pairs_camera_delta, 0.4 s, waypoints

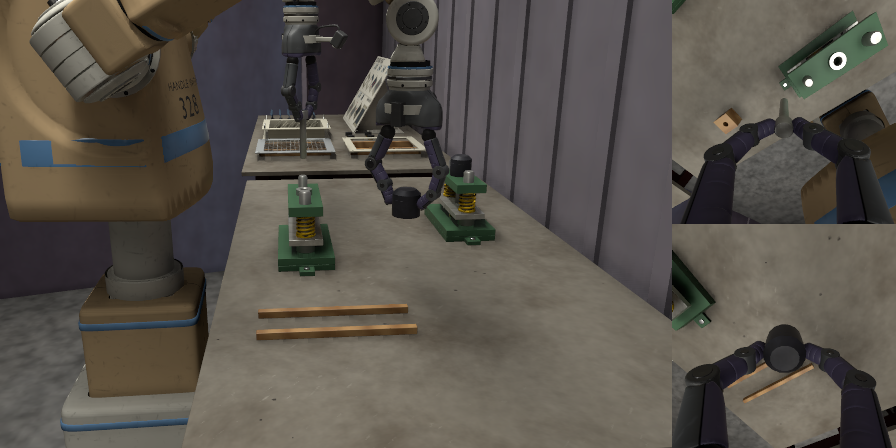R 97 -38 855, 0 95 30, 86 15 -49, 32, tips 0 -24 145, 0 25 146. L -59 -198 1087, 0 95 30, -47 27 -84, 12, tips 0 15 146, 0 -14 146. Base. Camera 360, 0 -95 -30

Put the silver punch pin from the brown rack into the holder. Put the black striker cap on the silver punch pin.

R: position x=-11 y=-12 z=-54 rotation rx=-0.2 ry=-1.6 rz=-0.1 grip=-15 thumb thumb_x=+0 thumb_y=+21 thumb_z=-8 index index_x=+0 index_y=-32 index_z=-14 | L: position x=+4 y=+39 z=-93 rotation rx=-0.3 ry=-8.1 rz=-2.6 grip=-12 thumb thumb_x=+0 thumb_y=-20 thumb_z=-10 index index_x=+0 index_y=+30 index_z=-17 | base forward=+0 left=+0 turn_left=+0.0
